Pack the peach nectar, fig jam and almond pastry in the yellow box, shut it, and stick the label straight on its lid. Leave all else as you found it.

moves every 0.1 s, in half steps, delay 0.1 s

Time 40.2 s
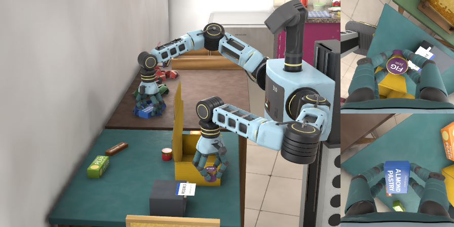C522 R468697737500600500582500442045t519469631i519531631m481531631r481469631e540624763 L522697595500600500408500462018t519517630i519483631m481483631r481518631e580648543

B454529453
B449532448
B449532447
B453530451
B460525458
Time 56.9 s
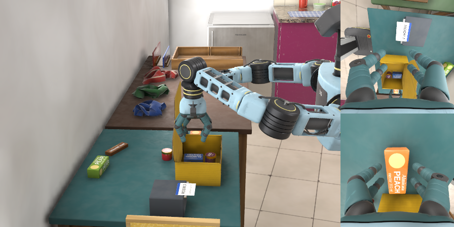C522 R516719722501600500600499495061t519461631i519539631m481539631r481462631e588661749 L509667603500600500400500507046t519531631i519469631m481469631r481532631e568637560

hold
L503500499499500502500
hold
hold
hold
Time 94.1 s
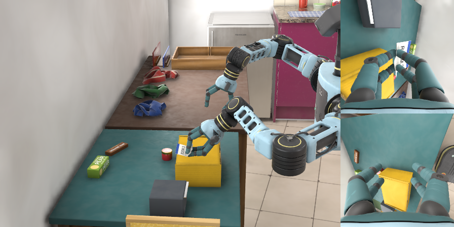C522 R537684713460592503591540493061t519461631i519539631m481539631r481461631e612639767 L508690628426567507434425506000t519504631i519492632m481492631r481503630e572659551

L537498635500498496500
L535504630500498496500e458496626
L533514617500498496500e472500616
L525530580499498490500
L515542541500500484500
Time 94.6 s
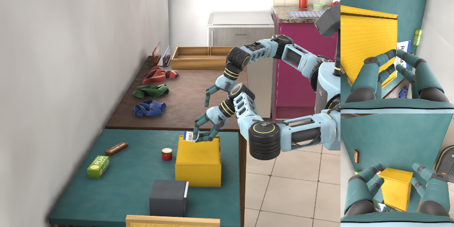C522 R537685713460592503591540493061t519461631i519539631m481539631r481461631e612639767 L515690656428569505431428505000t519504631i519492632m481492631r481504630e561660577

L507538511499500474500
L504526498498500464500
L502514497498500457500
L504508498499500455500
L503506499499500455500
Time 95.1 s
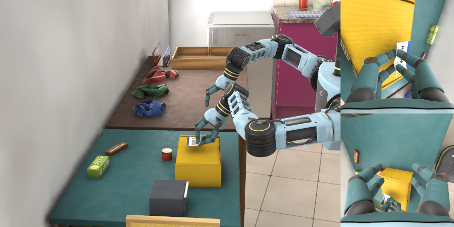C522 R537684713460592503591540493061t519461631i519539631m481539631r481461631e612638767 L517697661443582503418443505000t519504631i519492632m481492631r481504630e560662584

L502506497499500455500
L501506498499500455500
L501506498498500457500
L501504498498500457500
L501504498498500457500
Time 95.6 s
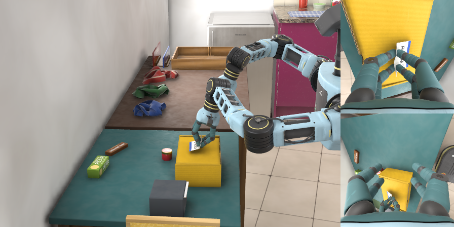C522 R537685713460592503591540493061t519461631i519539631m481539631r481461631e612639767 L518699661473596502404473506000t519504631i519492632m481492631r481504630e560661590

L501504498498500460500
L504504498498500464500
L504502498498502476500
hold
Lt500494497i500517491r500493496
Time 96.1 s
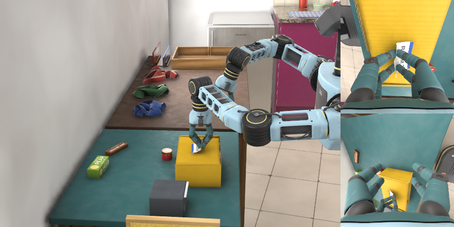C522 R537685714460592503591540493061t519461631i519539631m481539631r481461631e612638767 L519701661502600500400502506000t519504631i519492632m481492631r481504630e560659599

hold
hold
hold
hold
L500500496
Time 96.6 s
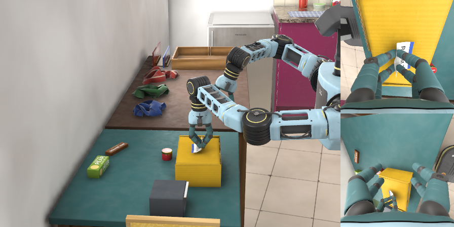C522 R537684713460592503591540493061t519461631i519539631m481539631r481461631e612639767 L519701661503600500400503507000t519504631i519493632m481492631r481504630e560659599

hold
L501500494
hold
L502500497
hold
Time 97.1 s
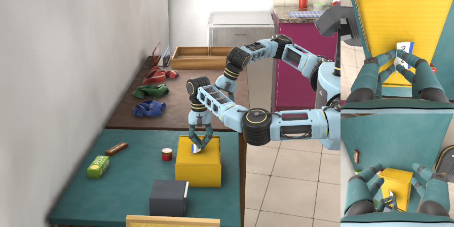C522 R537685714460592503591540493061t519461631i519539631m481539631r481461631e612639767 L518701661503600500400503507000t519504631i519493631m481492631r481504630e560659599

hold
L501500498501500491500t500487493i500528482m500524485r500482491
L501504498500500484500t500478486i500539469m500536472r500470479
L501508498499500478500t500474482i500543462m500539466r500465473
L501512498498498480500
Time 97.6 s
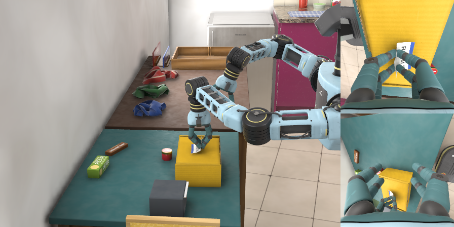C522 R537684713460592503591540493061t519461631i519539631m481539631r481461631e612639767 L518701661507600500401507507000t519504630i519494631m481493631r481503629e560659601

L501516498499500486500i500542462m500539466
L502518497500500493500i500542461
L502516497
R499500497
Lt500476484m500540465
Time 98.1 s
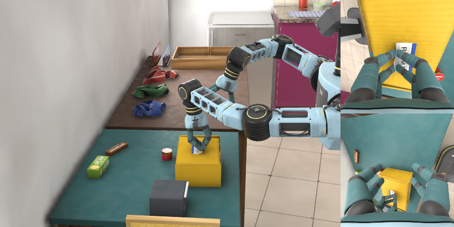C522 R537684714460592503591540493061t519461631i519539631m481539631r481461631e612638767 L519703661517599499402517507000t519503629i519493631m481493631r481503629e561659606

hold
hold
Lt500507502i500512492m500509493r500506503
Lt500511503i500489501m500489501r500513505
Lt500514504i500482504m500482504r500516505
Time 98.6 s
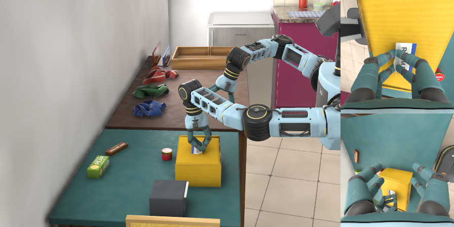C522 R537685713460592503591540493061t519461631i519539631m481539631r481461631e611639767 L519704661517599499402517507000t519503629i519493631m481492631r481503629e561659606

Lt500516505i500482504m500482504r500518505
Lt500517506i500482503m500482503r500518505
Lt500516506i500481502m500484501
Li500481502m500486499r500514504
Lt500514506i500481501m500487498r500511504
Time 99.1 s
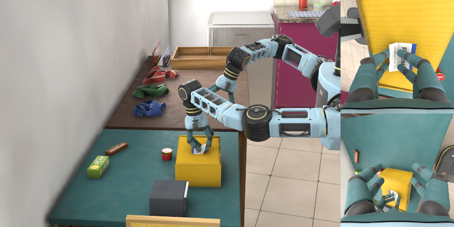C522 R537684713460592503591540493061t519461631i519539631m481539631r481461631e612639767 L519704661517599499402517507011t519508631i519480635m481469635r481508631e561659605

hold
Lt500495498i500490498m500487497r500493499
Lt500491494i500491497r500488497
Lt500489492i500490497r500487496
Lt500494494i500489497r500489497
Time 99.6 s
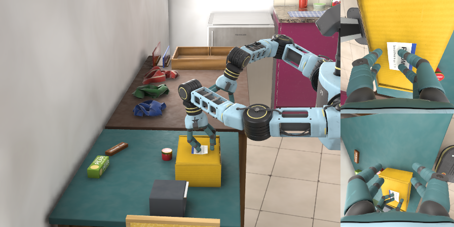C522 R537685713460592503591540493061t519461631i519539631m481539631r481461631e611639767 L519703661517599499402517507032t519508632i519461635m481453632r481510632e561659606

Lt500502501r500497500
L504492498t500524505i500522498m500527500r500527502
L501480498r500527503
L501474498501500503500t500518502r500524501
L499480497500500507500t500510501r500513500
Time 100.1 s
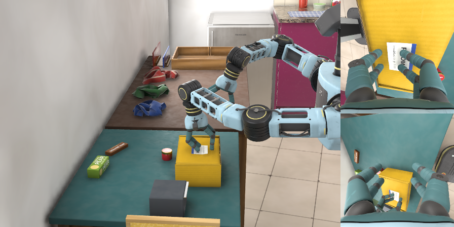C522 R537684713460592503591540493061t519461631i519539631m481539631r481461631e612638767 L519703661517599499402517507035t519517630i519466632m481466632r481515631e561658606

L502486497502498513500t500503501r500504500
L502494497501500514500
L502498497502498517500t500499500i500501500r500499500
L501500498501500514500
L501500498501500514500t500499500r500499500
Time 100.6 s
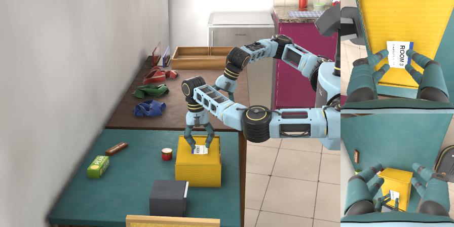C522 R537685713460592503591540493061t519461631i519539631m481539631r481461631e612638767 L518701661510599499401510506035t519526631i519475631m481475631r481526631e560658602

L501500498501500514500
L499502497501500514500
L499506497502498513500
L501512498501500510500
L501516498
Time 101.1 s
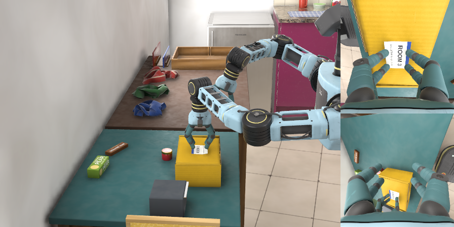C522 R537685713460592503591540493061t519461631i519539631m481539631r481461631e612639767 L517701661498600500400498506033t519525631i519475631m481475631r481525631e560659598

L502514497
L501508498
hold
hold
hold
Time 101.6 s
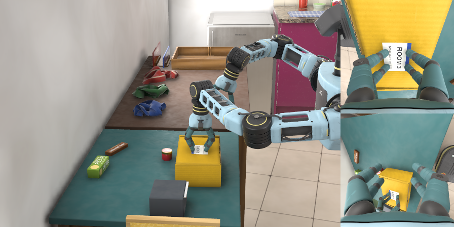C522 R537685713460592503591540493061t519461631i519539631m481539631r481461631e612639767 L517704661496600500400496506033t519525631i519475631m481475631r481525631e560661597

L502492497
L503484499
L503482511
L505488524
L503508523
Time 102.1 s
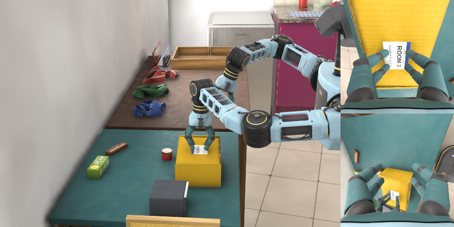C522 R537685713460592503591540493061t519461631i519539631m481539631r481461631e612639767 L517702661496600500400496506033t519525631i519475631m481475631r481525631e560660597

L502522513
L502524501
L502512497
L502494497
L502482492
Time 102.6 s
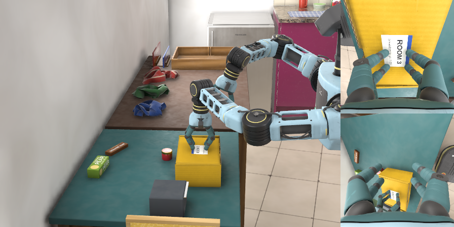C522 R537684713460592503591540493061t519461631i519539631m481539631r481461631e612638767 L517704665496600500400496506033t519525631i519476631m481475631r481525631e560660600

L499480469
L499486446
L500504449
L502522469
L502524489
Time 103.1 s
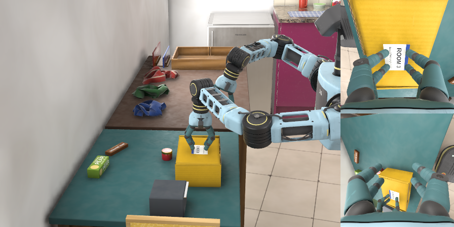C522 R537685713460592503591540493061t519461631i519539631m481539631r481461631e612639767 L517702658496600500400496506033t519525631i519475631m481475631r481525631e560660594

hold
hold
hold
hold
L501488498t499513500i500487500m500487500r500513500
L501466498t499517499i500483499m500483499r500517499
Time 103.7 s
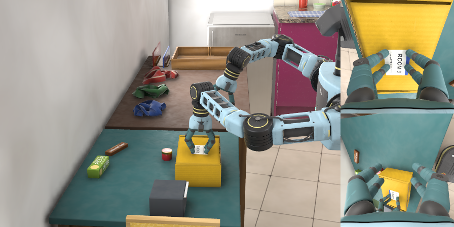C522 R537685713460592503591540493061t519461631i519539631m481539631r481461631e612639767 L517704657496600500400496506033t519525631i519475631m481475631r481525631e560661593

L502432492t500517499m500484500r500515500
L508410479501500503500t500505500i500494500m500494500r500506500
L516410445501500505500t500499500i500500501m500500501r500500501e497446442
L525424410501500510500t500496500i500502500m500502500r500498500e505446401
L529438383501500510500e516442375
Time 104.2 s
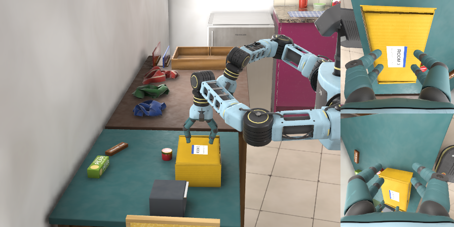C522 R537685714460592503591540493061t519461631i519539631m481539631r481461631e612639767 L518692654494600500400494506064t518540631i519460631m481460631r481540631e559655590

Re498498499 L532448375501500510500i500501500e528458373
L529456387500500507500
L526464409499502506500
L517478443
L508490470
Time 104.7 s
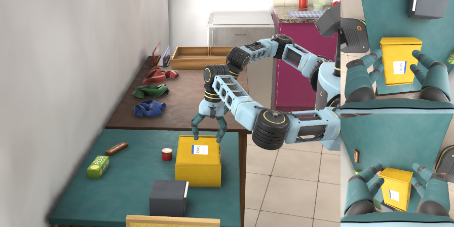C522 R537684713460592503591540493061t519461631i519539631m481539631r481461631e612638767 L523680631486599502401486506060t518538631i519462631m481462631r481538631e564647565

hold
hold
hold
hold
hold
hold
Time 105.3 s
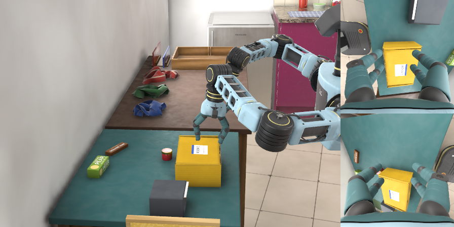C522 R537685713460592503591540493061t519461631i519539631m481539631r481461631e612638767 L524679628486599501401486507060t518538631i519462631m481462631r481538631e565647562

L502500501
hold
hold
L503498499
hold
hold
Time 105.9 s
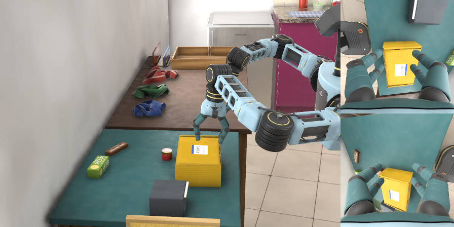C522 R537685713460592503591540493061t519461631i519539631m481539631r481461631e612638767 L524679628486599501401486507060t518538631i519462631m481462631r481538631e565647562

hold
hold
hold
hold
hold
